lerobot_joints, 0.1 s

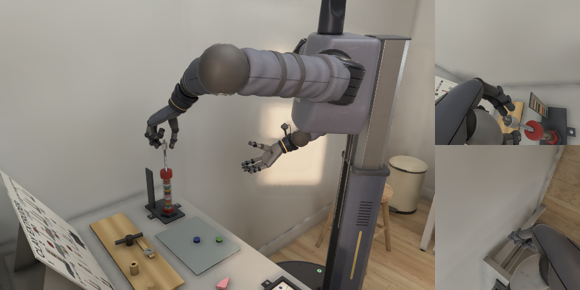R joints -60 20 -12 128 -69 -15 -124, 272 -201 96, 94 32 11, 20 -25 -95, 96, tips 15 -12 123, 21 106 124, 4 106 125, -13 107 122, -28 104 102. L joints 103 41 -112 117 55 -63 81, 531 115 260, 0 -1 -100, -99 13 0, 29, tips 15 -25 125, 24 -69 125, 6 -69 125, -10 -40 66, -22 -39 59. Torso joints 726. Base. Camera 279 1027 638, 9 -92 -38, -100 -10 0
{"right_j1.pos": -59.6, "right_j2.pos": 19.5, "right_j3.pos": -11.9, "right_j4.pos": 127.7, "right_j5.pos": -68.8, "right_j6.pos": -15.3, "right_j7.pos": -124.4, "right_grip.pos": 100, "right_thumb_x.pos": 15.0, "right_thumb_y.pos": -12.0, "right_thumb_z.pos": 123.1, "right_index_x.pos": 21.1, "right_index_y.pos": 105.7, "right_index_z.pos": 124.2, "right_middle_x.pos": 4.0, "right_middle_y.pos": 106.3, "right_middle_z.pos": 125.3, "right_ring_x.pos": -12.5, "right_ring_y.pos": 106.7, "right_ring_z.pos": 121.6, "right_little_x.pos": -28.1, "right_little_y.pos": 104.4, "right_little_z.pos": 102.2, "left_j1.pos": 103.1, "left_j2.pos": 40.6, "left_j3.pos": -111.6, "left_j4.pos": 116.6, "left_j5.pos": 55.5, "left_j6.pos": -62.7, "left_j7.pos": 80.7, "left_grip.pos": 31, "left_thumb_x.pos": 14.9, "left_thumb_y.pos": -24.5, "left_thumb_z.pos": 124.6, "left_index_x.pos": 23.9, "left_index_y.pos": -68.8, "left_index_z.pos": 125.3, "left_middle_x.pos": 6.5, "left_middle_y.pos": -68.9, "left_middle_z.pos": 125.2, "left_ring_x.pos": -9.9, "left_ring_y.pos": -40.2, "left_ring_z.pos": 65.8, "left_little_x.pos": -21.7, "left_little_y.pos": -38.6, "left_little_z.pos": 59.4, "t1.pos": 726.3, "forward.pos": 0.0, "left.pos": 0.0, "turn_left.pos": 0.0}

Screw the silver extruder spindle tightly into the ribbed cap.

{"right_j1.pos": -59.5, "right_j2.pos": 19.4, "right_j3.pos": -11.8, "right_j4.pos": 127.5, "right_j5.pos": -69.0, "right_j6.pos": -15.1, "right_j7.pos": -124.2, "right_grip.pos": 100, "right_thumb_x.pos": 14.9, "right_thumb_y.pos": -12.0, "right_thumb_z.pos": 123.1, "right_index_x.pos": 21.1, "right_index_y.pos": 105.6, "right_index_z.pos": 124.3, "right_middle_x.pos": 3.9, "right_middle_y.pos": 106.3, "right_middle_z.pos": 125.3, "right_ring_x.pos": -12.6, "right_ring_y.pos": 106.7, "right_ring_z.pos": 121.6, "right_little_x.pos": -28.2, "right_little_y.pos": 104.3, "right_little_z.pos": 102.2, "left_j1.pos": 101.7, "left_j2.pos": 32.6, "left_j3.pos": -109.6, "left_j4.pos": 113.9, "left_j5.pos": 57.2, "left_j6.pos": -81.6, "left_j7.pos": 105.6, "left_grip.pos": 31, "left_thumb_x.pos": 14.9, "left_thumb_y.pos": -24.7, "left_thumb_z.pos": 124.6, "left_index_x.pos": 23.8, "left_index_y.pos": -69.1, "left_index_z.pos": 124.9, "left_middle_x.pos": 6.5, "left_middle_y.pos": -69.3, "left_middle_z.pos": 125.0, "left_ring_x.pos": -10.0, "left_ring_y.pos": -39.8, "left_ring_z.pos": 66.1, "left_little_x.pos": -21.5, "left_little_y.pos": -38.7, "left_little_z.pos": 59.5, "t1.pos": 727.4, "forward.pos": -0.3, "left.pos": 0.0, "turn_left.pos": 0.0}
